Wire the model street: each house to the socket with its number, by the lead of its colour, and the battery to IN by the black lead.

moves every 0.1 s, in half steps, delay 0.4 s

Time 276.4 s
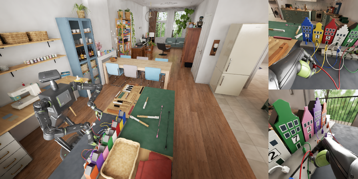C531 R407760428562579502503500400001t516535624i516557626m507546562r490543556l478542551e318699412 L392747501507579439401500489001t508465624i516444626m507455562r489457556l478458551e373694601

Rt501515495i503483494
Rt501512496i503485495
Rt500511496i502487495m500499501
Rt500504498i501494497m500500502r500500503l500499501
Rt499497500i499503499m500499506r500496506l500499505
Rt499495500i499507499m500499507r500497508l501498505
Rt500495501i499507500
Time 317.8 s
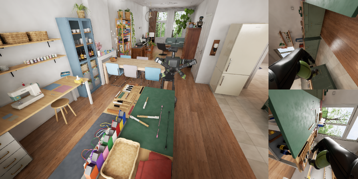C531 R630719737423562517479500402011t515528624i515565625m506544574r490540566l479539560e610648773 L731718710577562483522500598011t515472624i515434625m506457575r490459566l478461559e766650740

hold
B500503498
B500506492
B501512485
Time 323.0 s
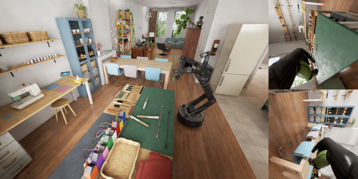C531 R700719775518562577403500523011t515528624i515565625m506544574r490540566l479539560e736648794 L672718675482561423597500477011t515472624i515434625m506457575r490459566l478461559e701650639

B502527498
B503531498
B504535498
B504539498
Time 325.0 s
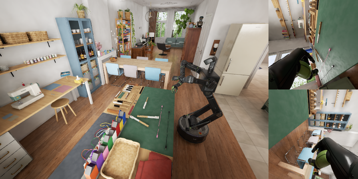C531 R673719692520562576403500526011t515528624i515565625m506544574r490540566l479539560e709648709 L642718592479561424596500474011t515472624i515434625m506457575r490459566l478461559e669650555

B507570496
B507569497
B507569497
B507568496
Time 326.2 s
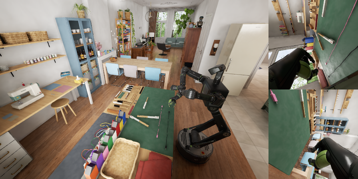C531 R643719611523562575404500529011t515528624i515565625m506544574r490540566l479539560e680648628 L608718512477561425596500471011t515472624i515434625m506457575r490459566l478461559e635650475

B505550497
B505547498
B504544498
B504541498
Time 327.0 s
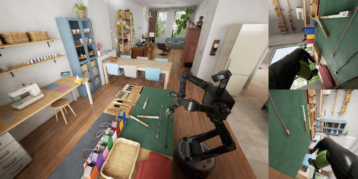C531 R626719569524562575405500531011t515528624i515565625m506544574r490540566l479539560e664648586 L590718472475562425595500469011t515472624i515434625m506457575r490459566l478461559e616650434

B502521499
B501517499
B501514499
B501510500
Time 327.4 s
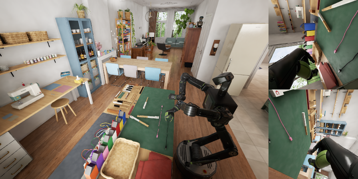C531 R621719556525562575405500531011t515528624i515565625m506544574r490540566l479539560e659648572 L584718459475562425595500468011t515472624i515434625m506457575r490459566l478461559e610650421

B501505500
hold
hold
hold
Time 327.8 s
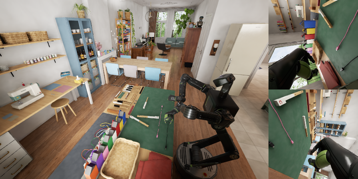C531 R618719549525562575405500531011t515528624i515565625m506544574r490540566l479539560e656648565 L581718452475561425595500468011t515472624i515434625m506457575r490459566l478461559e606650414

hold
hold
hold
R502510499 L493510501
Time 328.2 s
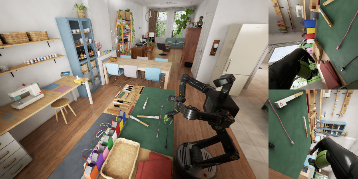C531 R617719548525562575405500531011t515528624i515565625m506544574r490540566l479539560e655648564 L580718451475561425595500468011t515472624i515434625m506457575r490459566l478461559e606650412

R502524499 L484524505
R500544497 L471544508
R499562496 L457560511
R498578494 L447578514
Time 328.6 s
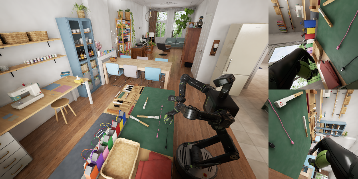C531 R617719548525562575405500531011t515528624i515565625m506544574r490540566l479539560e655648564 L580718451475561425595500468011t515472624i515434625m506457575r490459566l478461559e606650413

R498588494e473560478 L442588513e494554531
R498592494e473560473 L447592514503502500500
R499588496 L457588511
R502576496e489536493 L472576507e499574511
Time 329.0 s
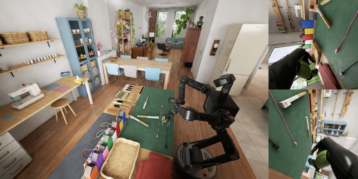C531 R617729548525562575405500532011t515528624i515565625m506544574r490540566l479539560e652654562 L574727452475561425595500468011t515472624i515434625m506457575r490459566l478461559e604657415

R503562498e490550487 L485564504e502566506
R502544499501502502500e495548494 L497544500e503546508
R502526499e501532502 L501524502
R502512499e502518503 L503514500
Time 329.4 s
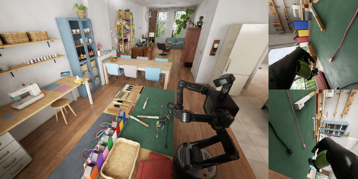C531 R617748547525562575405500532011t515528624i515565625m506544574r490540566l479539560e647667558 L562747455475562425595500468011t515472624i515434625m506457575r490459566l478461559e603669422

R503502500
L502496499500500500500
hold
hold
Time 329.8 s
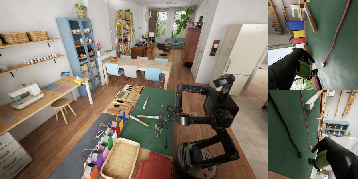C531 R617759546525561575405500532011t515528624i515565625m506544574r490540566l479539560e646676556 L560758455474562426595500468011t515472624i515434625m506457575r490459566l478461559e603679423

R503506495 L500506497
R508516491e502524499 L498516494500498500500
R511528489e507542502 L497528492e503532498
R510534490e506544498 L495532494500498500500e505544493
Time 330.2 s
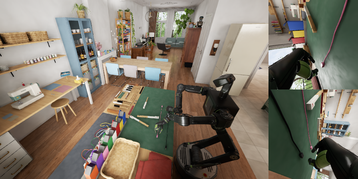C531 R617759546525562575405500532011t515528624i515565625m506544574r490540566l479539560e646677556 L560758455474562425595500467011t515472624i515434625m506457575r490459566l478461559e603680423

R507532492e505538496 L498530494500498500500
R505526496500498500500e505532496 L499522496
R504518499e507524502 L502516499
R503512500e506522501 L503510500
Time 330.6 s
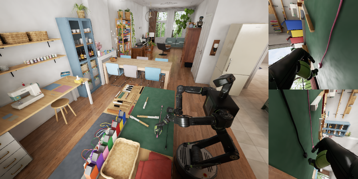C531 R618764544525562574405500532011t515528624i515565625m506544574r490540566l479539560e646682556 L559763454475562425595499468011t515472624i515434625m506457575r490459566l478461559e604683423

Re504512502
L503502500
Rt502500500 Lt501495499i501504499m500500499
Lt502489497i502510497m500500497r500500497l501500498
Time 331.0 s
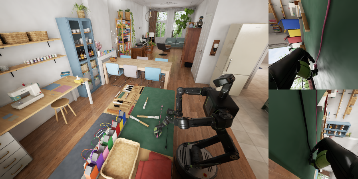C531 R619769544525562575405500532011t514528624i515565625m506544574r490540566l479539560e648689556 L559768453476561425595500469011t515472624i515434625m506457575r490459566l478461559e605688423

Rt503500501i500500501 Lt502483495i502516495
Li502514496m500500497r500500497l501500497
Rt502505499i500497499l500500499 Lt501494498i501508498m500500497r500500497
Rt502509498i501492498m500500497r500500497l500500498 Lt501498500i501504499m500500497r500500497l501500498
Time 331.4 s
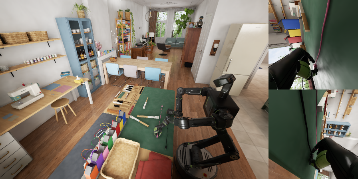C531 R619770544525561575405500531011t513528624i515565625m506544574r490540566l479539560e648690556 L559768453476561425595500469009t515470624i515435625m506456574r490459566l478461559e605689423

Rt503513497i502489497l500500497 Li501505499m500500497r500500497l500500498
Rt503518494i503482494m500500497r500500497 Lt501489496i502512496m500500497r500500497l500500498
Rt503522491i504477490m500500497r500500497l501501497 Lt502480492i503519492m500500497l500500498
Rt503520492m500500497r500500497 Lm500500497r500499498l500499498
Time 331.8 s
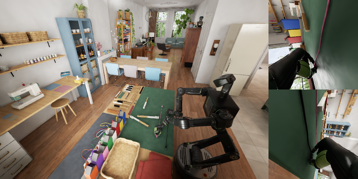C531 R618770544525561575405500531009t513530624i515564625m506544574r490540566l479539559e648690556 L559768454476561425595500469001t515464622i516440624m506456570r490460562l479461556e605689423

Ri504477490m500500497r500500497l501501498 Lt503480492i504521491r500499498
Rm500500497r500500497l500500498 Lm500499498l500499499
Rt503519492m500500497l500500498 Li504522491r499499498l500499499
Ri503476490m500500497r500501497l500500498 Lt503480492m500499499l500499499
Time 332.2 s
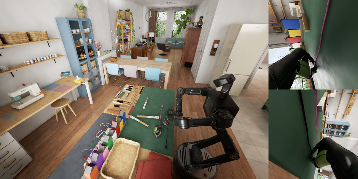C531 R618769544525561575405499532000t515538622i516560624m506544569r490540562l479540556e648690556 L559768454476561425595500469000t515463622i516440624m506456566r490460559l479461553e605689423

hold
Rt503520492m500501498l500501499
L506502501
R502494496r499501499l500501499 L507494505
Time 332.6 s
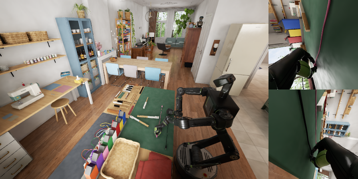C531 R618769544524561575405499532000t515538622i517560625m507544566r490540559l479540553e648690556 L559767453475561425595500469000t515463622i517441624m506455563r490458557l478459552e605689423

R501482492 L506482508
R497458487500498500500t503518493i504480492m500500499r500501499l500501499 L508460514500502500500t503483493i501519492m500500499r500499499
R495440481500494500500t502510497i502488496r500502499 L511440517500506500500t503490497i500511496l500499499
R490420477500486500500t502507498i501491497 L512420521500514500500t503493498i500508497
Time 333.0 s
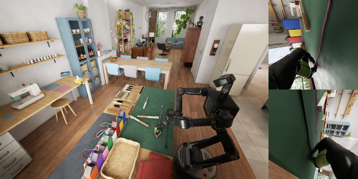C531 R618769544525561575405500531000t515538623i516559625m507545563r490541557l478541552e648690556 L559767454476561425595500469000t515462622i518441624m506455563r490458556l478459551e605689423

R485406478500478500500e495428509 L513406520500522500500i501508498r500499500e493434478
R481396482500468500500t502509497e502412516 L513398520500534500500e493422465
R479392483502458499500e514406524 L515396519500542500500t501491498e498420453
R476390486502452499500e528404532 L515394516501546502500t501488496i502512496e505420445
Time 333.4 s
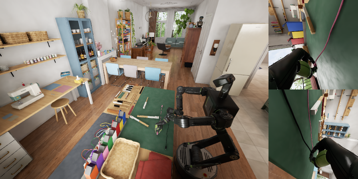C531 R617760540522562576404500528001t514536623i517559625m507545562r490543556l478542551e647686557 L560758457473562426594500466001t515464623i516441624m506455562r490457556l478458551e604684422

R477390487500452500500e541406539 L515394516500548500500t501490497i502510497e512424437
R479388489500452500500t501510497i501490497e555410543 L514392514500548500500t501489496i502512496e518428432
R477388490500452500500e567418546 L514392514500548500500t501486495i502514495e525432429
R477390490500452500500e577426549 L514392514500548500500t501484494i503517493e531440427
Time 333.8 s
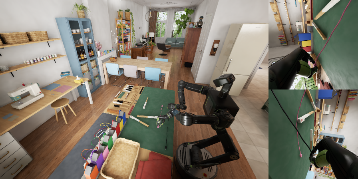C531 R611738537501562579400500501001t515536623i516559625m507545562r490543556l478542551e648668560 L562737462455562436582500442001t516464623i516440625m506455562r490457556l478458550e603668414

R480388491500454500500t501513496i502487495e583438547 L511392514501546502500t501481493i503519492e535446429
R487388493503458500500t502515495i503484494e584446538 L509392511500540503500t502479491i504521491
R495388494504464502500t502518493i503482492e579454529 L509390508500534503500t502478490i504522490
R507388492504474505500t503520491i504480491e572458520 L507390505499526506500t502481492i501520491
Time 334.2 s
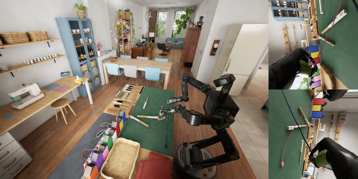C531 R605714534473562574406500466001t515536623i516559625m507545562r490543556l478542551e659648570 L564714466435562456556500417001t516463623i516441625m506455562r490457556l478458550e607652400

R517388492504480505500t503523490i504478490e566460509 L504388502499520508500t505485494i495517492
R522390493507486505500t503519492i503481492e562462504 L502388499499514508500t507493498i497510496
R525388493508488507500t503510496i499488495e557466501 L503388498499512508500t507492498i501508497
R527388492507488505500t504507498i498491497e556470499 L503390498497512510500
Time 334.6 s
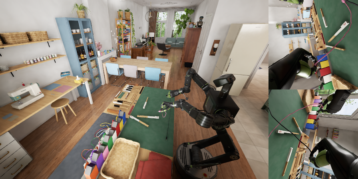C531 R601690532452560564420500440000t515536623i516558624m507545562r490543556l478542551e677636578 L565690470424560476530500405000t512461622i522442625m506455562r490457556l478458550e615641386

R527388492507488505500e552472497 L502388499497512510500t501490497
R528388493508490507500i500492497e546478497 L502388499499510508500
R526390495506490508500t501511497i501491497e542480495 L503388498500510510500
R526392495505488506500 L503392495499512511500
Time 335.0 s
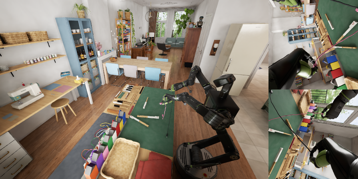C531 R605666530442554561427499431001t514536623i517559625m507545562r490543556l478542551e691627580 L565666470418555485519501402001t517464624i516441624m506455562r490457556l478458550e623632380

R527394499507488505500 L503394490499512511500
R529410518505492503500e520508509 L505408473499508508500t500489497i502511497
R530428538505494503500e520524522 L507424454499506506500t499490497i501509497
R531450562e529536530 L508448430498504504500
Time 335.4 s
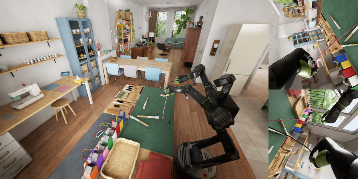C531 R610642529435549558433499425001t516536624i516559625m507545562r490543556l478542551e702622579 L565642470413549491511501401001t517464623i516441624m506455562r490457556l478458550e629625378

R533466584501498502500e540544535 L510464410
R533478596e545552538 L511476394t501491497
R535484602e543556535 L512482389501500502500t502489496i502511496
R535486605e540554527 L513486388t502487495i502514495
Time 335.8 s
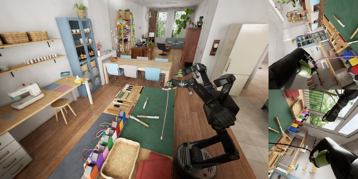C531 R615624534429544555438500421001t515536624i516559625m507545562r490543556l478542551e707623581 L566624463411545496504500400001t516464624i516441625m506455562r490457556l478458550e633624375

R535486605e536552523 L513486388t502484494i503516494
R535486605e531544516 L510484387t501482493i503518493e518554458
R533488604e527538512 L512484389t502479491i504521491e514550463
R529488592e520530509 L509488399t502477490i504523490
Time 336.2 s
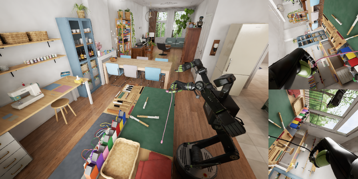C531 R622619555429544555439500421001t515536624i516559625m507545562r490543556l478542551e716634589 L568619440410544497504501400001t516464624i516441624m506455562r490457556l478458550e639632361

R525488577e512520506 L509488414
R519492556502500499500e510512503 L506490439e504522489
R513494536 L505492461t505485494i500517493
R506496518500500500500 Lt506492498i498510497
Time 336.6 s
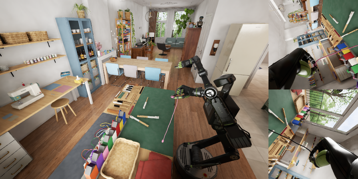C531 R628617578429544555439499421001t515536624i516559625m507545562r490543556l478542551e723644593 L571617416410544497503501400000t516463623i518441625m506455562r490457556l478458550e644644351

L501498494
Li499510496
Lt502490497
L503498500498500501500
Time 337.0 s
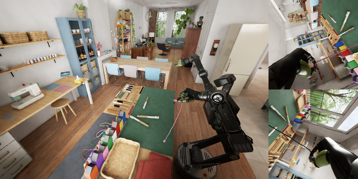C531 R632615589429544555439500421001t515536624i516559625m507545562r490543556l478542551e726648594 L572615404410544497503501400000t513463623i519441625m506455562r490457556l478458550e646649348

hold
Rt500510497i502490497
hold
Lt499490496i501509497
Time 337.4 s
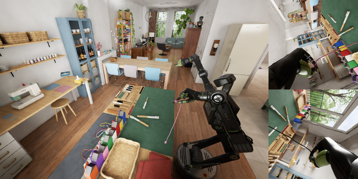C531 R632615589429544555439500421001t515536624i516559625m507545562r490543556l478542551e726648594 L572616404410544497504500400001t517464624i516441625m506455562r490457556l478458550e646649348

hold
hold
hold
hold
